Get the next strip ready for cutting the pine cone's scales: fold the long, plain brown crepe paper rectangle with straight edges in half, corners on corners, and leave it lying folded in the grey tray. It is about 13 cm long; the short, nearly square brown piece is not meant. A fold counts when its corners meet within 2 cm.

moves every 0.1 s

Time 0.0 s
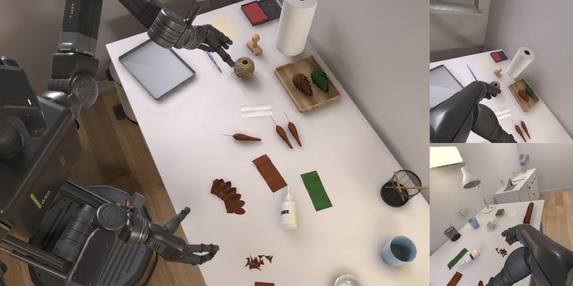C562 R493745319568555549558501418096t515488623i521606624m504606625r487607622l472604602e425695246 L511717435575562479505463407096t515512623i521394624m504394625r487393622l472396602e421678475

R499499499 L499499499
R499498499
R499495500e500507497 Le501498501
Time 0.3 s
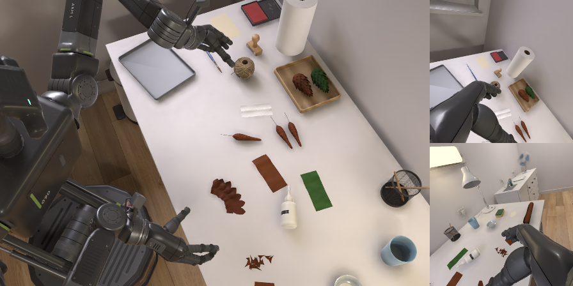C562 R493745319568555549558501418096t515488623i521606624m504606625r487607622l472604602e425694246 L511717435575562479505463407096t515512623i521394624m504394625r487393622l472396602e421678475

R498491500e499511495 L499500499e502495502
R498487499e497510495 Le503491502
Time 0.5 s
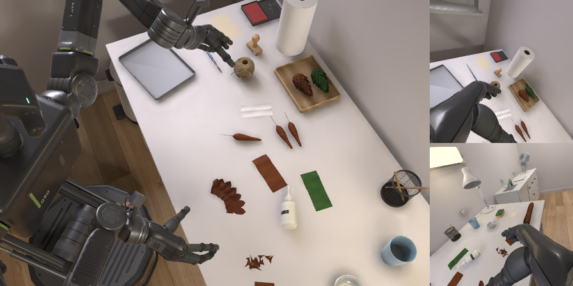C562 R493743319568555549558501418096t515488623i521606624m504606625r487607622l472604602e425697245 L511717435575562479505463407096t515512623i521394624m504394625r487393622l472396602e421677475

R499484499500500499500e496504496 L499500499e504489503
R499482500e495499498 Le505487503
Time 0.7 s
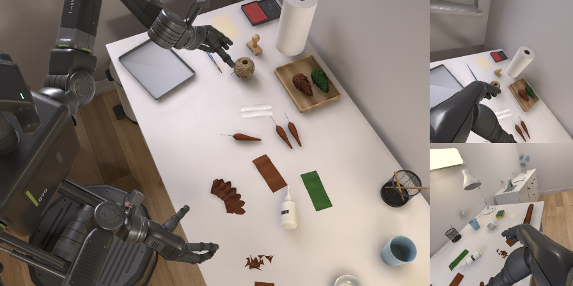C562 R492740319568555549558501418096t515488623i521606624m504606625r487607622l472604602e424697244 L511717434575562479505463407096t515512623i521394624m504394625r487393622l472396602e422675475

R499480500e494496499 Le506485504
R498479499e493494499 Le507484504
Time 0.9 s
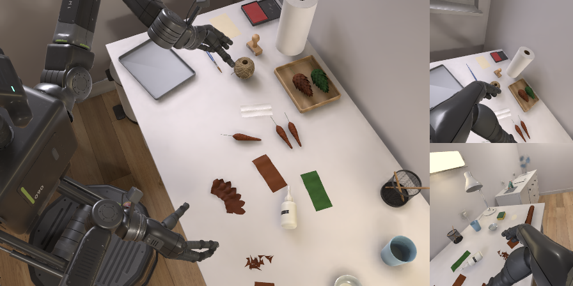C562 R492737319568555549558501418096t515488623i521606624m504606625r487607622l472604602e423697244 L512717435575562479505463407096t515512623i521394624m504394625r487393622l472396602e423673476

R499477499e493492500 Le507483504
R499477499e493490500 Le508484503
